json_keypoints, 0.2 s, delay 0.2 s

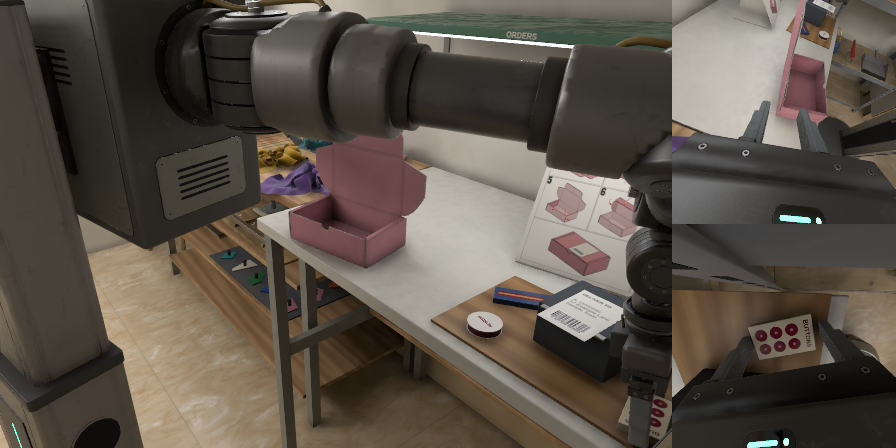R 344 -635 21, 0 -14 -99, -100 -1 0, 93. L 585 179 189, -3 -83 -56, -100 3 2, 39. Base. Camera -289 -658 526, 69 59 -42, 64 -77 -2
{"right": {"points": [343.9, -618.1, 140.1, 400.2, -634.4, 21.2, 287.6, -636.1, 21.4]}, "left": {"points": [588.6, 278.3, 255.9, 555.2, 179.9, 189.1, 613.8, 178.1, 188.2]}, "base": [0.0, 0.0, 0.000]}

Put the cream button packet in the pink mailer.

{"right": {"points": [343.8, -617.9, 140.5, 396.2, -634.2, 21.7, 291.6, -635.8, 21.8]}, "left": {"points": [588.9, 278.4, 255.6, 555.4, 180.0, 188.9, 614.0, 178.2, 187.9]}}
